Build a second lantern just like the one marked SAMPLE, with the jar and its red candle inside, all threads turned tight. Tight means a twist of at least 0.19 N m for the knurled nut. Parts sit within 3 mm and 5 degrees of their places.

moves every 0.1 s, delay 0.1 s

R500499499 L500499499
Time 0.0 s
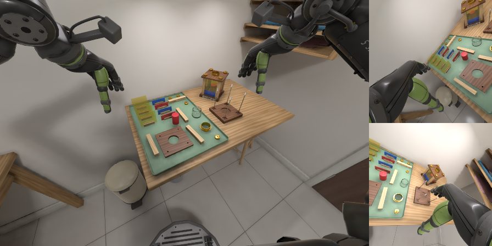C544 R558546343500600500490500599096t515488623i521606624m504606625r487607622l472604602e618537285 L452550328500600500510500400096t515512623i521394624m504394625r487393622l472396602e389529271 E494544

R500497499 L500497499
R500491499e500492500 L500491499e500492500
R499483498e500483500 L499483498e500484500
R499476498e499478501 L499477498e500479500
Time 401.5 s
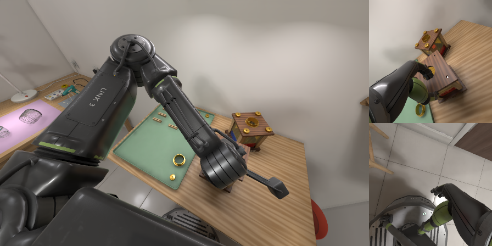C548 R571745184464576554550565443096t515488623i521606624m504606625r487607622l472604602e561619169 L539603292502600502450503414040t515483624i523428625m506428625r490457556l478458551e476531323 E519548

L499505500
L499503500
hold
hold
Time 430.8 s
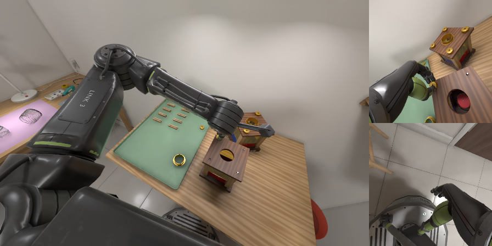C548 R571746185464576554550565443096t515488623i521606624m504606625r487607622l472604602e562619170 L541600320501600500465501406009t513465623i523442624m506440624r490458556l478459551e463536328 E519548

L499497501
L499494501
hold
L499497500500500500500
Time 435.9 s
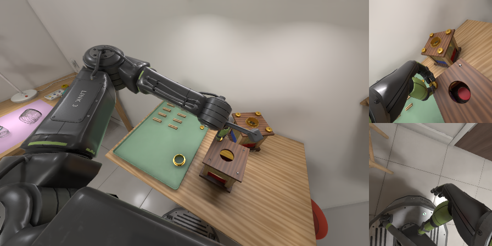C548 R571745184464576554550565443096t515488623i521606624m504606625r487607622l472604602e561619169 L541600319500600500436500423009t513465623i524442624m506440624r490458556l478459551e454537328 E519548

L499502499499532499500
L499502499499532500500e481500498
L498502499499533500500e487495497
L499502500500535499500
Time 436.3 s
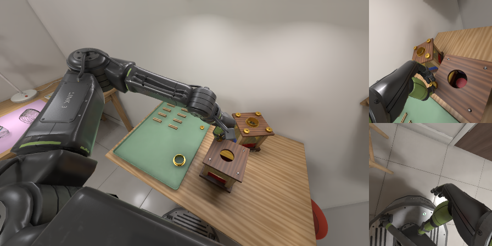C548 R571745184464576554550565443096t515488623i521606624m504606625r487607622l472604602e562619169 L541600319500600500408500461009t513465623i524442624m506439624r490458556l478459551e445538327 E519548

L499502500500535499500
L498502500499535499500e499516503
L499502500499536500500
L499502500499537500500
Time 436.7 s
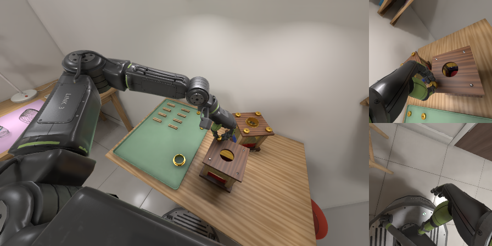C548 R571746184464576554551565443096t515488623i521606624m504606625r487607622l472604602e561619170 L540600319500600500401500511009t513465623i524442624m506439624r490458556l478459551e442540328 E519548

L499502500499542500500e520525504
L499502500500547500500
L499502500500550500500
L499502500499552500500e545511499
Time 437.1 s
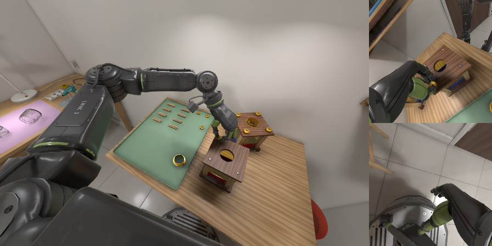C548 R571746184464576554550565443096t515488623i521606624m504606625r487607622l472604602e561619170 L540600319499600501426499567009t513465623i524442624m506439624r490458556l478459551e451550329 E519548

L499502500499552500500
L499502501499548500500
L500501500499534500500e534500494
L499501500500520501500
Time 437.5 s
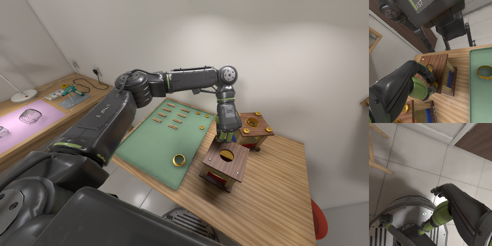C548 R571746184464576554550565443096t515488623i521606624m504606625r487607622l472604602e561619170 L540600319500600500491500600009t513465623i524442624m506439624r490458556l478459551e469553328 E519548

L499502500500509501500
hold
hold
L499500500
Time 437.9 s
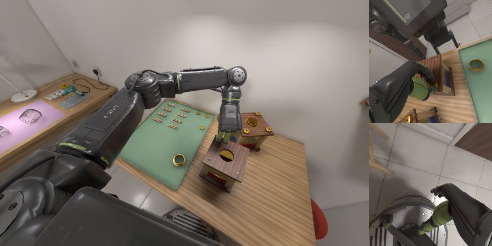C548 R571746184464576554550565443096t515488623i521606624m504606625r487607622l472604602e561619170 L540600319500600500509500600009t514465623i524442624m506439624r490458556l478459551e475553327 E519548

L499499500
L499497500
L499496500
hold
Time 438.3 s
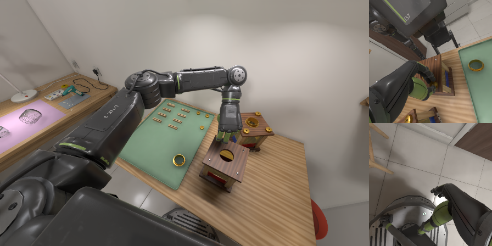C548 R571746184464576554550565443096t515488623i521606624m504606625r487607622l472604602e561619170 L540600319499600500509500600010t514465623i524442624m506439624r490458556l478459551e475553327 E519548

hold
hold
L499498500
L499497500
L499497500
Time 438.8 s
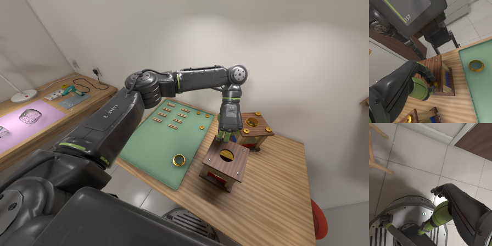C548 R571746184464576554550565443096t515488623i521606624m504606625r487607622l472604602e561619170 L540599319499600500509500600010t514465623i524442624m506439624r490458556l478459551e475552327 E519548

hold
hold
L499495500500497500500
L499492500500493500500
